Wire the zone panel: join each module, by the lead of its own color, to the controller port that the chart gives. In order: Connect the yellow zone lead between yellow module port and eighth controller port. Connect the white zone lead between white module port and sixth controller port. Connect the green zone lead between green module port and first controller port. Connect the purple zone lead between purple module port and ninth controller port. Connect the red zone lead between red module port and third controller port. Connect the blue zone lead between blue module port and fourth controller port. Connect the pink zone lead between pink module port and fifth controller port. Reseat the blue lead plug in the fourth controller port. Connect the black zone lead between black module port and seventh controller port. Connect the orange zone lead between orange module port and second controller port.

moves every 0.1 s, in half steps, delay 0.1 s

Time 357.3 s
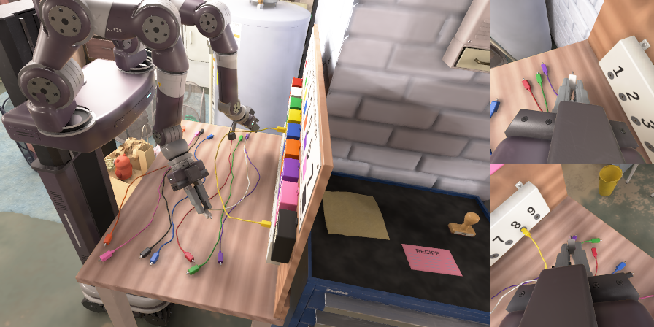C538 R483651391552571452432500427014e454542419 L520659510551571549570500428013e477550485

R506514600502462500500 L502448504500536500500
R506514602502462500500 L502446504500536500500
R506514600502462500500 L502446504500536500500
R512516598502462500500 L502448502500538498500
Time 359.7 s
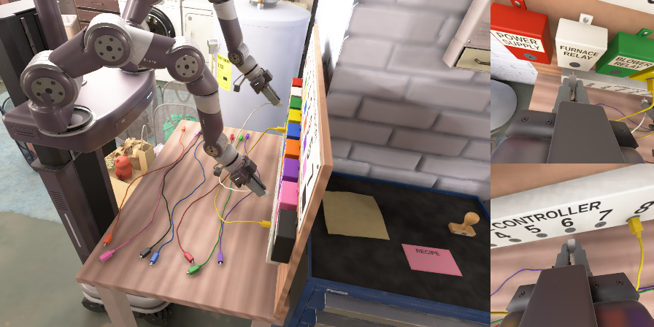C538 R527669427570571488483500401014e465563427 L539630510569571488484499401013e466527511

L498498498
hold
R500500500 L500498498
R506502498 L502498498
R510502496 L506498498
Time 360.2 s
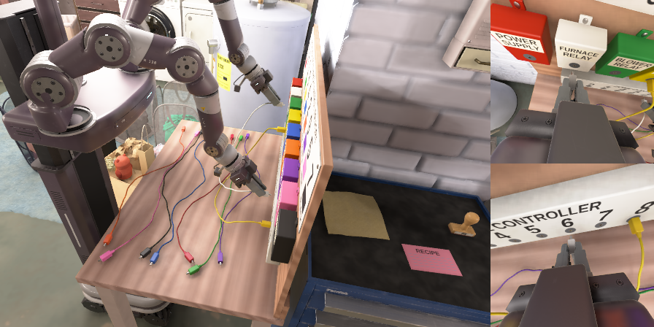C538 R527670427570571488483500401014e465564427 L539630510569571488484499401013e466527511

R512500496 L508498498
R512498496 L510496496
R510498496 L510496496
R512496496 L510498496
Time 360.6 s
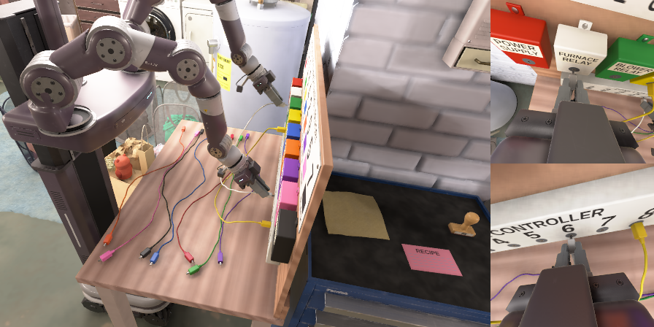C538 R530670426569571489483500401014e466565426 L542630509569571488484499401013e468528510

R518498496500500498500 L514498496
R528498494 L520498494
R540498493 L530498493
R548500491 L536498493
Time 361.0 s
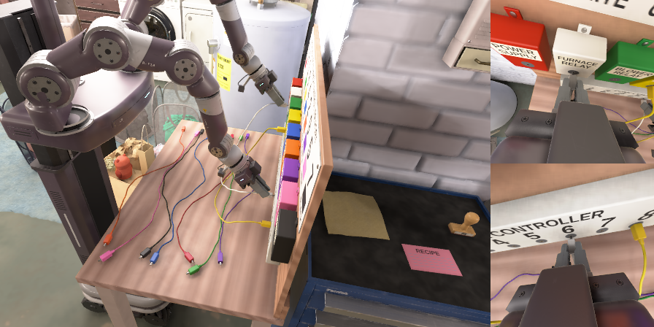C538 R532669426569571488483500401014e467566425 L544630509568572488484499401013e469529510

R540502493 L534498495
R538500495 L528498495
hold
hold
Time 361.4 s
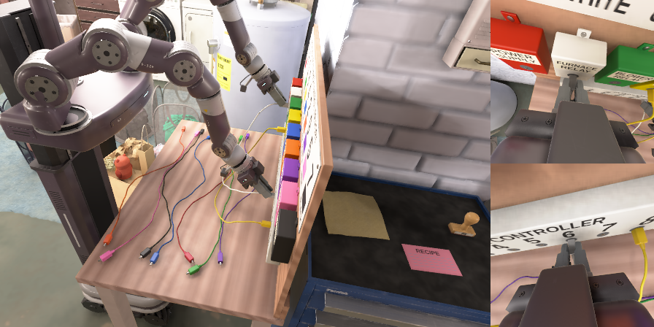C538 R532669426568573489483500401014e467566425 L545630509568573488484499401013e470530509

hold
hold
R522500496 L516498496
R508500498 L504498498
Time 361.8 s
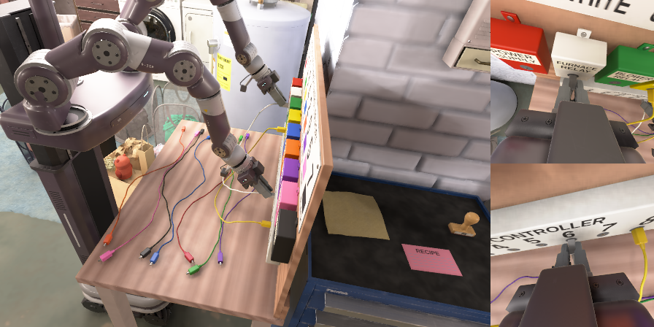C538 R532669426568572489483500401014e467566425 L545630509568572488484499401013e470530509

R500500500 L498498500
R496500500 L494498500
R496500500
hold
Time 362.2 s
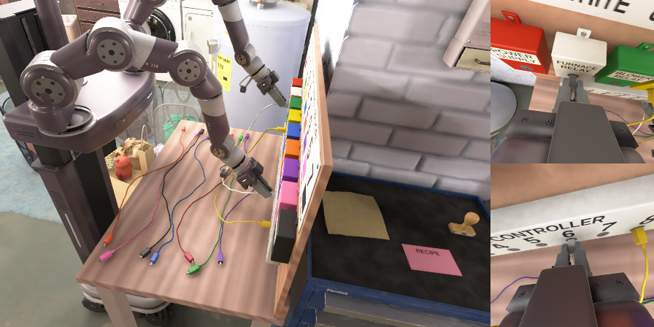C538 R532670426570571489483500401014e467565426 L545630509569571488484499401013e469529510

hold
hold
hold
L490496500
L488496502
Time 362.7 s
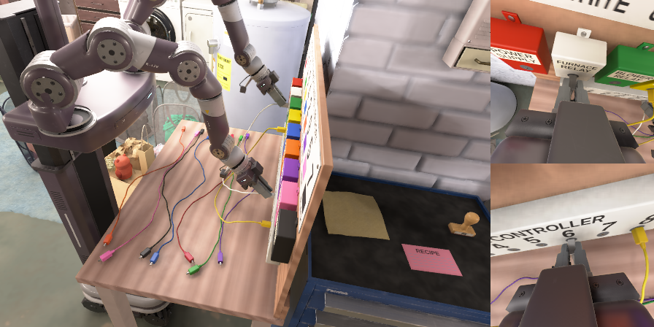C538 R532670426570570488483500401014e466565426 L545630509569571488484499401013e469529510

hold
hold
R496496500500500500500 L494496500500500500500
hold
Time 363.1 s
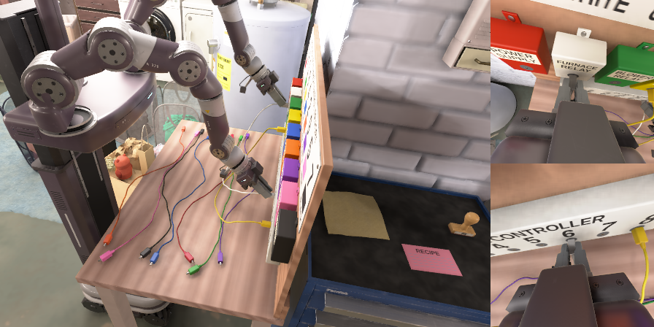C538 R532670426570570488483500401014e466565426 L545630509570571488483499401013e468529510

hold
L494496500
R498498500 L496496498
hold
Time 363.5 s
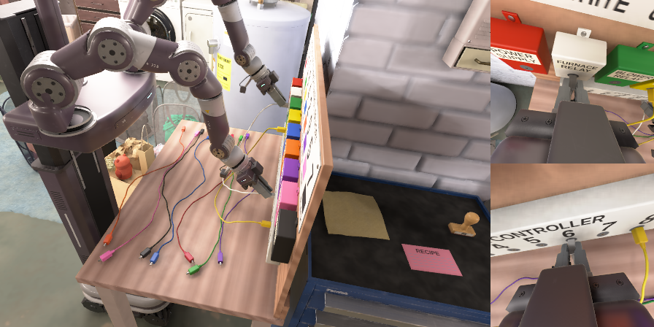C538 R532670426570570488483500401014e466565426 L545630509570571488483499401013e469529510

hold
hold
R498498498 L498498498
hold
hold
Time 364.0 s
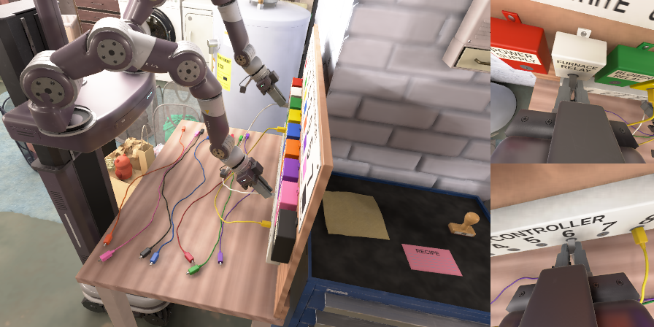C538 R532670426570570488483500401014e466565426 L545630509570571488483499401013e469529510

hold
R498498500500500500517 L498498498500500500517
hold
R498498498
hold
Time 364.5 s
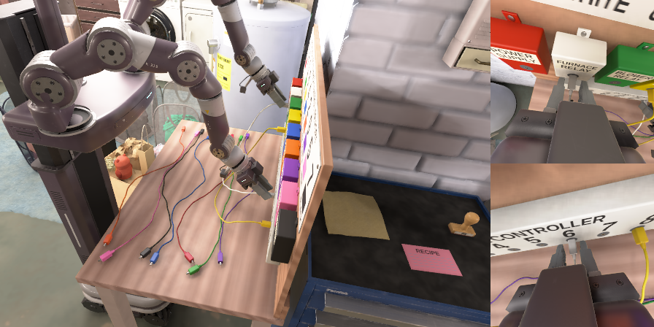C538 R532670426570570488483500401031e466565426 L545630509569571488483499401030e469529510

L496496500
R486488502 L484494502
R468474505 L470490503
R446464507500502500500 L454486507502496500500
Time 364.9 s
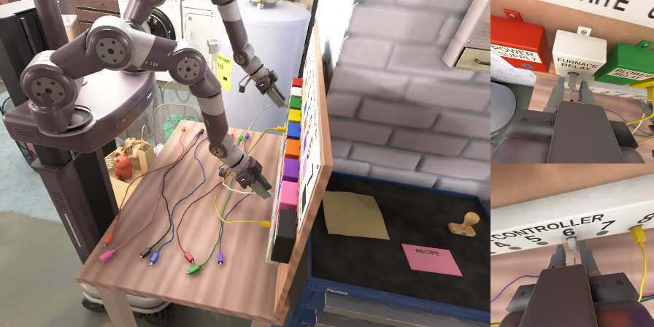C538 R529667426570570488483500401031e465562427 L542629509569571488484499401030e467527510

R424458507500506500500 L442484511502492500500
R408464502500512500500 L436492513500486500500
R398476502500516500500 L436502513500478500500
R396484500500518500500 L442508513500474500500
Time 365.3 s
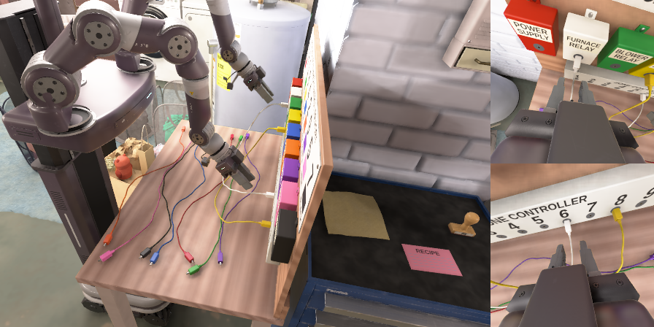C538 R510660428569570483476500403031e458552433 L529628512571571496494500400030e460523510

R396484498500520500500 L448512511500472500500
R402486486500524500500 L456516511500472500500
R410488474500530500500 L462518513500472500500
R433490461500536500500 L468522511500472500500
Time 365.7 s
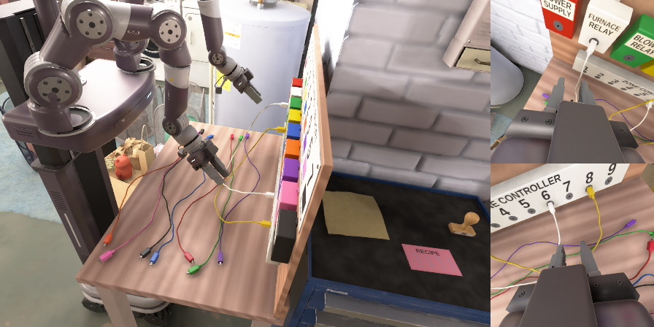C538 R489657425565570471459501409031e450548441 L519631515570571510515499401030e458524507

R459496449500538502500 L472524512500474500500
R477498444500538500500 L480526510502474500500
R483500442498538500500 L486528510502472500500
R485500442498538500500 L488530510500472500500
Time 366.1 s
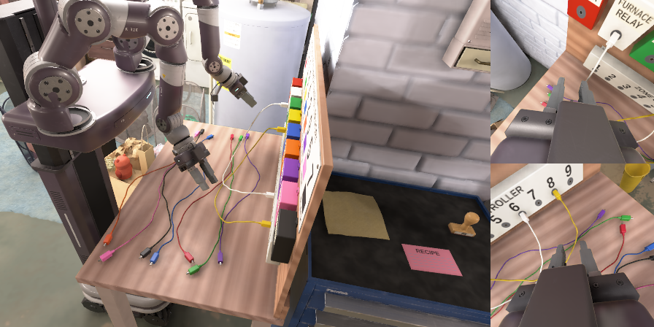C538 R483657414554571454435500424031e451547440 L515637518566571525535500406030e462528503

R485498442500538500500 L488530510500472500500
R483498444500536500500 L490528510500472500500
R483498444500536500500 L490530510500474500500
R485498442498536500500 L490530510500474500500
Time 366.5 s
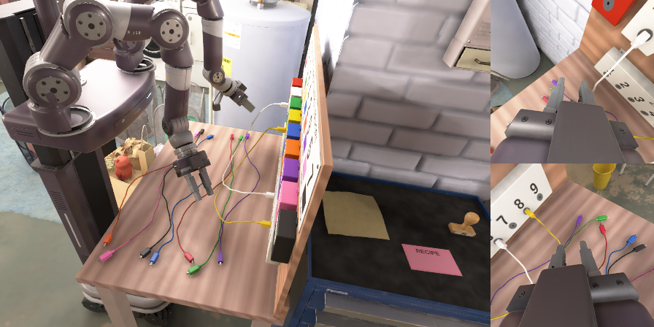C538 R480657401539571442417501445031e455547434 L513644521560571538554500416030e467535499

R485498442498536500500 L490530510500472500500
R485498444500536500500 L490530510500472500500
R485498444500538500500 L488530510500474500500
R485498444498538500500 L488530510500474500500
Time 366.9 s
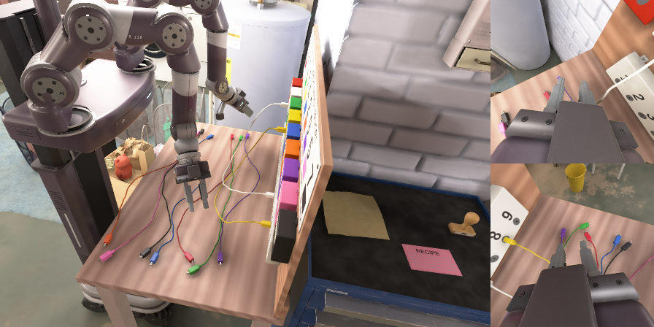C538 R477657389521571433405500470031e460547426 L511652523550571549570500429030e472542495

R483500446498536500500 L490530510500472500500
R485500446500536500500 L490530510500472500500
R487502446500536500500 L488530510500474500500
R489506450500536500500 L488530510500474500500
